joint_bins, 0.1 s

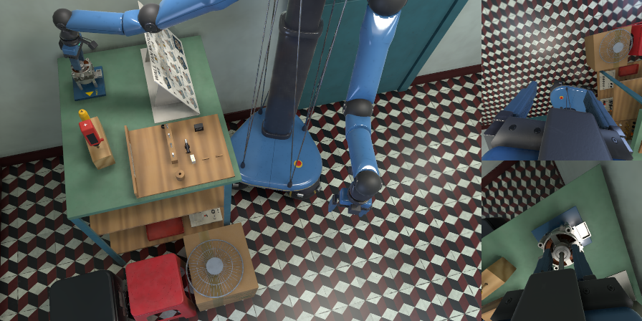R joints 85 53 38 0 -84 0, 143 -865 139, 1 -10 -99, -100 -9 0, 40. L joints 2 28 81 0 -109 -2, 595 231 130, 0 0 -100, 0 -100 0, 94. Torso joints 742. Base. Camera 1103 -108 1356, -46 -3 -89, -15 99 4

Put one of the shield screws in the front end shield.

128 127 140 128 117 128 108 128 128 128 128 128 128 255 128 128 128 128
